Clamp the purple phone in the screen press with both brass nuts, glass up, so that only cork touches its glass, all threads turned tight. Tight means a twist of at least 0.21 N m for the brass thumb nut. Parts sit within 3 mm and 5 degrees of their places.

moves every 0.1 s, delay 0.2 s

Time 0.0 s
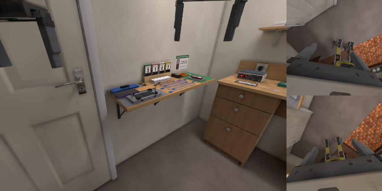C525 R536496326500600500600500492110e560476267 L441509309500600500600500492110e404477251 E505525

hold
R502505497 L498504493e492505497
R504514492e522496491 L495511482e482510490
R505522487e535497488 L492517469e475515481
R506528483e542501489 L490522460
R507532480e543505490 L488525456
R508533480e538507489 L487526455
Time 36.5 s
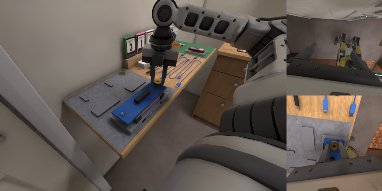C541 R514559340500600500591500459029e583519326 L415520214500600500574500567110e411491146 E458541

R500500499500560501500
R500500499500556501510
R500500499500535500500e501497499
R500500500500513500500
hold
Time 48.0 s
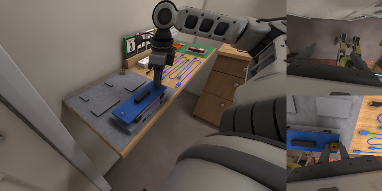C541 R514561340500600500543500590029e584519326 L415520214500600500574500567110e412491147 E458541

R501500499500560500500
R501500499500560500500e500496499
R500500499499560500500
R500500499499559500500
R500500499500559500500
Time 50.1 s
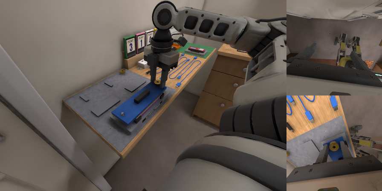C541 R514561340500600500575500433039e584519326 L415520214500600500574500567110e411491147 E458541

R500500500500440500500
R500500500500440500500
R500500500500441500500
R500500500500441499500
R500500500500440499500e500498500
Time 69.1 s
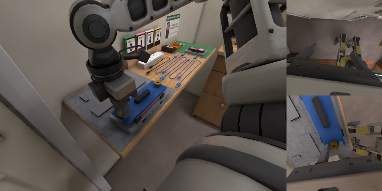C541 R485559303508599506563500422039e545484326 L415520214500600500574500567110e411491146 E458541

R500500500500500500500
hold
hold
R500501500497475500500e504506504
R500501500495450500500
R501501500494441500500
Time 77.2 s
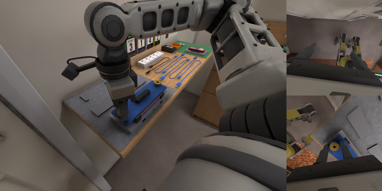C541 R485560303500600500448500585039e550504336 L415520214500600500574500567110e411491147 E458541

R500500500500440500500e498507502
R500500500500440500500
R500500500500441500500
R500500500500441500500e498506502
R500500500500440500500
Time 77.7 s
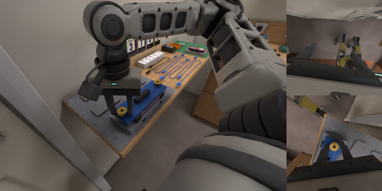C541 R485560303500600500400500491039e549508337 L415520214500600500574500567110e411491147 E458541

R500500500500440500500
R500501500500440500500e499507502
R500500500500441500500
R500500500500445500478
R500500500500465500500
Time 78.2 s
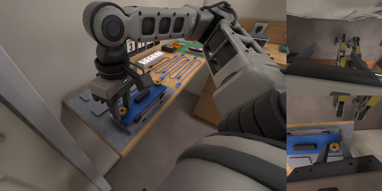C541 R485560303500600500463500407039e548512338 L415520214500600500574500567110e411491147 E458541

R500500500500487500500
hold
R500500500500504500500
R500500500500525500500e502494499
R500500500500547500500
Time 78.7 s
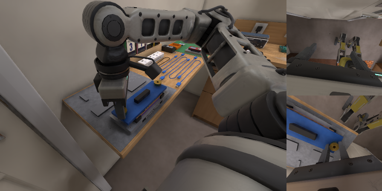C541 R485560303500600500504500400028e547514339 L415520214500600500574500567110e411491147 E458541

R500500500500557500500
R500500500500559500500e503492498
R500500500500560500500
R500500500500560500500
R500500500500560500500e502491497
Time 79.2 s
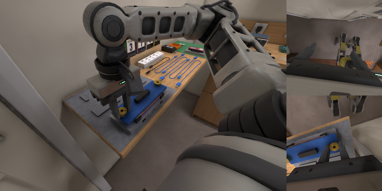C541 R485560303500600500424500435028e548511338 L415520214500600500574500567110e411491147 E458541

R500500500500560500500
R500500500500559500500
R500500500500559500500e501491497
R500500500500560500500
R500500500500560500500
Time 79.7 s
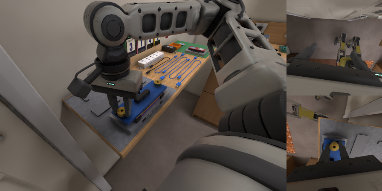C541 R485560303500600500408500538028e549507337 L415520214500600500574500567110e412491147 E458541

R500500500500560500500e501491496
R500500500500560500500
R500500500500560500500
R500500500500559499500e500489496
R500500500500559499500
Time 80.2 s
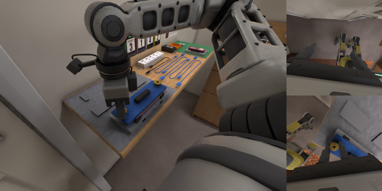C541 R485560303500600500494500600028e550502335 L415520214500600500574500567110e411491147 E458541

R500500500500560500500
R500500500500560500500e501490495
R500500500500560500500
R500500500500560500500
R500500500500560500500e500488494
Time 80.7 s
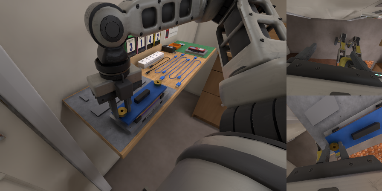C541 R485561303500600500586500551028e550497333 L415520214500600500574500567110e411491147 E458541

R500500500500559500500
R500500500500559500500
R500500500500560500500e499487492
R500500500500556500511
R500500500500535500500
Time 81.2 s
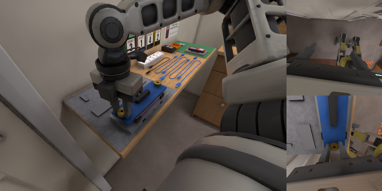C541 R485561303500600500584500446028e551492330 L415520214500600500574500567110e411491147 E458541

R500500500500513500500
hold
hold
hold
R500500500500475500500
R500500500500451500500e499509505
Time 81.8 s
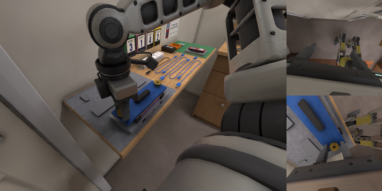C541 R485561303500600500554500416039e551489328 L415520214500600500574500567110e411491147 E458541

R500500500500441499500
R500500500500440500500
R500501500500440500500e500512506
R500501500500441500500
R500500500500441500500
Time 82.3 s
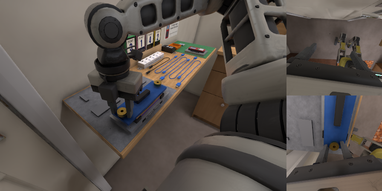C541 R485561303500600500598500480039e550493331 L415520214500600500574500567110e411491147 E458541

R500499500500440500500e499509505
R500500500500440500500
R500500500500441500500
R500501500500441500500e499508503
R500500500500440500500
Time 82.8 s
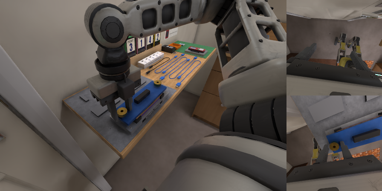C541 R485561303500600500562500578039e550499334 L415520214500600500574500567110e411491147 E458541

R500500500500440500500
R500500500500441500500e498508503
R500500500500441500500
R500500500500440500500
R500500501500440500500e499506502
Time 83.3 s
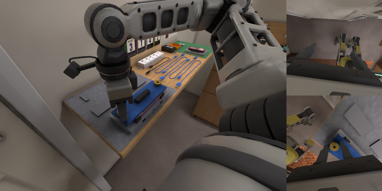C541 R485561303500600500458500591039e549504336 L415520214500600500574500567110e411491146 E458541

R500500500500440500500
R500500500500440500500
R500500500500440500500
R500500500500441501500e499506501
R500500500500441500500
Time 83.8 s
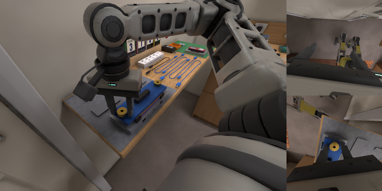C541 R485561303500600500400500502039e548508337 L415520214500600500574500567110e411491147 E458541

R500500500500440500500
R500500500500440500500e499506502
R500501500500441500500
R500500500500445500478
R500500500500465500500
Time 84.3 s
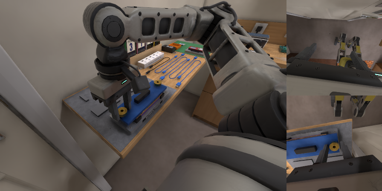C541 R485561303500600500453500412039e548512338 L415520214500600500574500567110e412491147 E458541

R500500500500487500500
hold
hold
hold
hold
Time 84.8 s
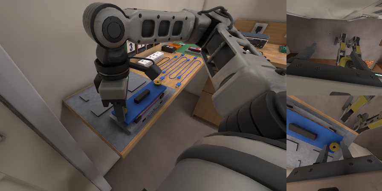C541 R485561303500600500505500400039e547514339 L415520214500600500574500567110e411491147 E458541

hold
R500500500500504500500
R500500500500524500500e502495499
R500500500500547500500
R500500500500558500500e503492498
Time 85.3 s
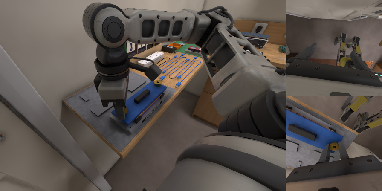C541 R485561303500600500498500400027e547514339 L415520214500600500574500567110e411491147 E458541

R500500500500559500500
R500500500500559500500
R500500500500560500500e502492498
R500500500500560500500
R500500500500560500500e502490497
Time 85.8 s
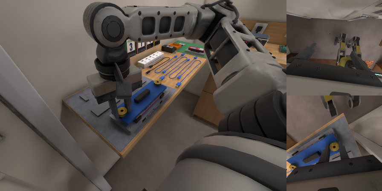C541 R485561303500600500412500453027e548511338 L415520214500600500574500567110e412491147 E458541

R500500500500560500500
R500500500500560500500
R500500500500559500500e502492497
R500500500500559500500
R500500500500560500500
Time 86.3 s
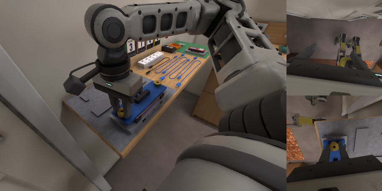C541 R485561303500600500419500558027e549507337 L415520214500600500574500567110e411491147 E458541

R500500500500560500500e500490496
R500500500500560500500
R500500500500560499500
R500500500500559499500e500490496
R500500500500559500500
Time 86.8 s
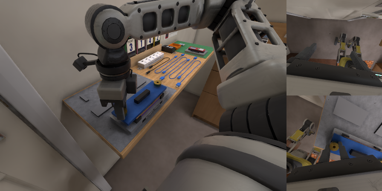C541 R485561303500600500516500599027e550502335 L415520214500600500574500567110e411491147 E458541

R500500500500560500500
R500500500500560500500e500488494
R500500500500560500500
R500500500500560500500
R500500500500560500500e500488494
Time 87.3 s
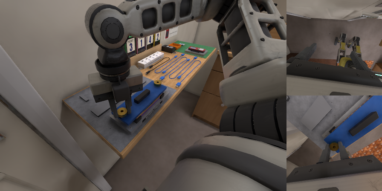C541 R485561303500600500595500530027e550497333 L415520214500600500574500567110e411491147 E458541

R500500500500559500500
R500500500500559500500
R500500500500556500512e500488492
R500500500500536500500
hold
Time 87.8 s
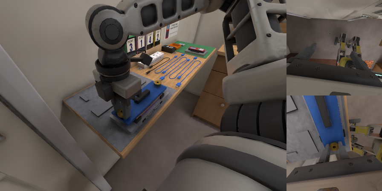C541 R485561303500600500570500429027e550491330 L415520214500600500574500567110e411491147 E458541

hold
hold
hold
R500500500500477500500
R500500500500454500500
R500500500500444500500e500511507
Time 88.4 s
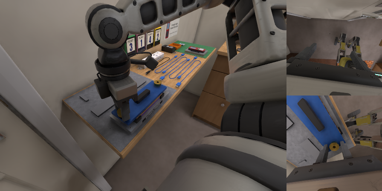C541 R485561303500600500554500416039e550488328 L415520214500600500574500567110e411491147 E458541

R500500500500444500500
R500500500500444500500
R500500500500443500500e499510505
R500500500500443500500
R500500500500444500500
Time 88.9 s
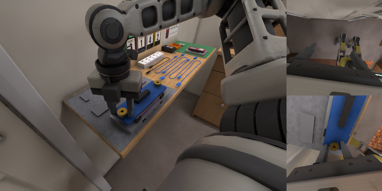C541 R485561303500600500600500496039e550495332 L415520214500600500574500567110e411491147 E458541

R500500500500444499500e499508504
R500500500500444500500
R500500500500444500500
R500500500500444500500e500507504
R500500500500443500500
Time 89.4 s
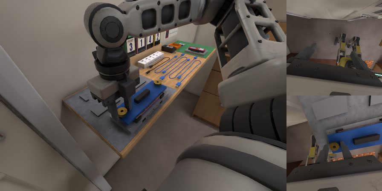C541 R485561303500600500554500584039e550500334 L415520214500600500574500567110e412491147 E458541

R500500500500443500500
R500500500500444500500e499507503
R500500500500444500500
R500500500500444500500
R500501500500444500500e499506502
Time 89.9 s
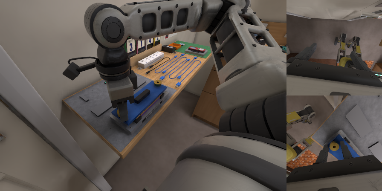C541 R485561303500600500454500589039e549504336 L415520214500600500574500567110e411491147 E458541

R500500500500444500500
R500500500500447500480
R500500501500467500500
R500500500500488501500
R500500500
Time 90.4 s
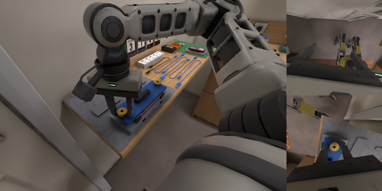C541 R485561303501600500400501506037e548508337 L415520214500600500574500567110e411491147 E458541

R500500500500500500500
hold
hold
R500500500500523500500e501494498
R500500500500546500500
R500500500500554500500
